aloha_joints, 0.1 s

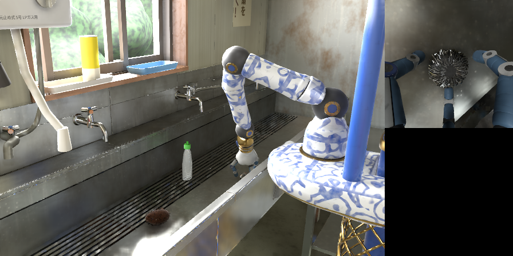R joints -22 62 -31 127 128 10 39, 394 -129 32, 5 -33 -94, -95 -32 6, 86, tips 0 -51 147, 44 25 147, -44 25 147. Torso joints 488. Camera -205 1181 716, 54 -78 -31, -82 -57 0
[-0.385, 1.082, -0.541, 2.213, 2.232, 0.169, 0.684, 0.60, 0.000, -0.051, 0.147, 0.044, 0.025, 0.147, -0.044, 0.025, 0.147, 0.488]

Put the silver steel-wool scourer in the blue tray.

[-0.393, 1.086, -0.550, 2.215, 2.228, 0.177, 0.694, 0.53, 0.000, -0.046, 0.146, 0.037, 0.021, 0.146, -0.037, 0.021, 0.146, 0.488]
